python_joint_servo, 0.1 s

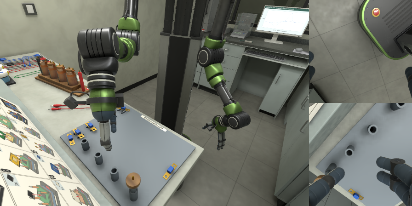R joints -18 29 80 8 -70 167, 664 -13 1013, -1 -1 -100, -86 -51 1, 45, tips 0 -32 145, 12 31 146, -12 31 147. L joints 46 -12 69 -1 -106 0, 167 316 674, -11 -10 -99, -69 -71 15, 126, tips 0 75 145, 12 -74 147, -12 -74 147. Torso joints 733. Base. Camera 912 194 1337, -79 -26 -56, -35 93 6
right.servo_j([-0.318, 0.505, 1.391, 0.147, -1.226, 2.919])
right.gripper.move(0.045)
right.move_thumb(0.000, -0.032, 0.145)
right.move_index(0.012, 0.031, 0.146)
right.move_middle(-0.012, 0.031, 0.147)
left.servo_j([0.808, -0.204, 1.209, -0.019, -1.850, -0.008])
left.gripper.move(0.126)
left.move_thumb(0.000, 0.075, 0.145)
left.move_index(0.012, -0.074, 0.147)
left.move_middle(-0.012, -0.074, 0.147)
torso.move(0.733)
base.move(0.000, 0.000, 0.000)

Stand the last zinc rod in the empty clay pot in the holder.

right.servo_j([-0.396, 0.664, 1.115, 0.132, -1.098, 2.937])
right.gripper.move(0.046)
right.move_index(0.012, 0.031, 0.147)
